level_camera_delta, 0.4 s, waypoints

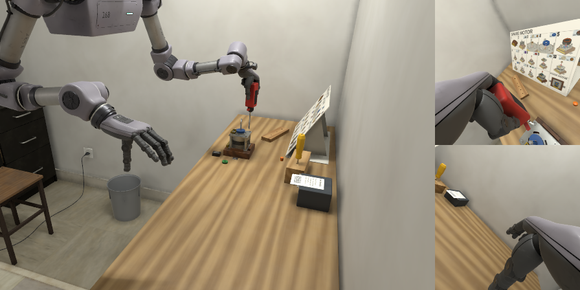R -163 371 706, 31 93 -18, 93 -34 -17, 96, tips 15 -12 123, 26 105 124, 5 106 125, -16 106 122, -40 102 103. L 164 388 1410, 3 100 -3, -60 -1 -80, 35, tips 17 -18 123, 22 -68 125, 5 -67 124, -12 -43 56, -28 -40 51. Base. Camera 658, 1 41 91, 100 -3 0

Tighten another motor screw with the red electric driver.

R500500500 L465488502500526500485t509438464i498530487m500528483r500501500l500500500 B500500500
